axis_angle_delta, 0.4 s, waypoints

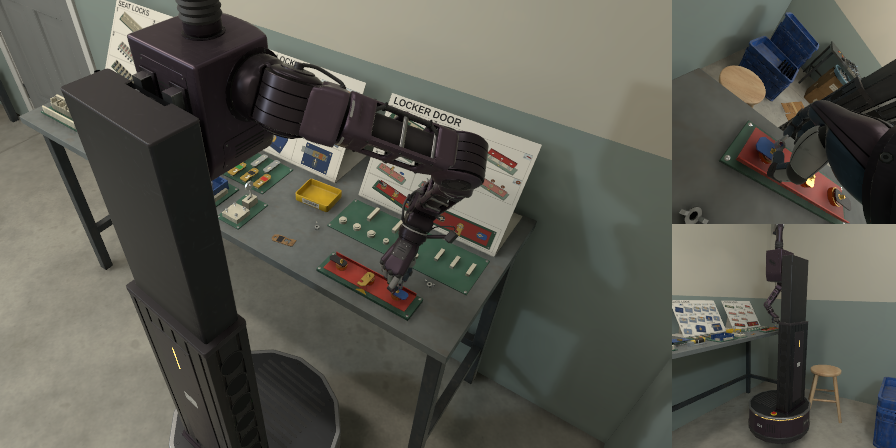R 269 -282 858, 0 0 -100, -100 -2 0, 14, tips 15 21 91, 15 57 92, 5 38 54, -9 35 49, -18 34 44. Base. Camera -435 -694 1803, 55 48 -68, 65 -76 0

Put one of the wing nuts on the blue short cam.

position: 0.0 0.4 -0.8; rotation: 0.01 0.00 1.00 1.7; gripper: 0.0; thumb: 0.0 0.3 -0.1; index: 0.1 -0.5 -0.2; middle: 0.0 0.0 0.0; ring: 0.0 0.0 0.0; little: 0.0 0.0 0.0
base: 0.0 0.0 0.0
